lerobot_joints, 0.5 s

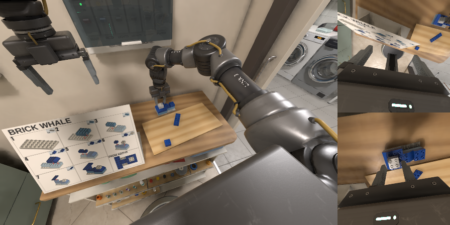R joints 98 14 -116 62 -71 17 -40, 648 -208 88, 2 0 -100, 0 -100 0, 41. L joints 156 -1 -146 96 -27 61 -173, 498 101 402, 0 0 -100, 0 -100 0, 110. Torso joints 744. Head -24 48. Camera 123 -32 598, 61 -27 -74, -41 -91 0
{"right_j1.pos": 98.1, "right_j2.pos": 14.4, "right_j3.pos": -115.8, "right_j4.pos": 62.4, "right_j5.pos": -71.4, "right_j6.pos": 17.0, "right_j7.pos": -40.5, "right_grip.pos": 38, "left_j1.pos": 155.6, "left_j2.pos": -0.5, "left_j3.pos": -146.4, "left_j4.pos": 95.7, "left_j5.pos": -26.9, "left_j6.pos": 60.6, "left_j7.pos": -172.5, "left_grip.pos": 100, "t1.pos": 743.9, "pan.pos": -24.0, "tilt.pos": 47.8}

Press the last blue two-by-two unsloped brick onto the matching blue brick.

{"right_j1.pos": 101.1, "right_j2.pos": 20.7, "right_j3.pos": -113.5, "right_j4.pos": 87.3, "right_j5.pos": -71.0, "right_j6.pos": 11.0, "right_j7.pos": -21.1, "right_grip.pos": 41, "left_j1.pos": 155.6, "left_j2.pos": -0.5, "left_j3.pos": -146.3, "left_j4.pos": 95.8, "left_j5.pos": -26.9, "left_j6.pos": 60.5, "left_j7.pos": -172.4, "left_grip.pos": 100, "t1.pos": 744.4, "pan.pos": -23.9, "tilt.pos": 47.8}
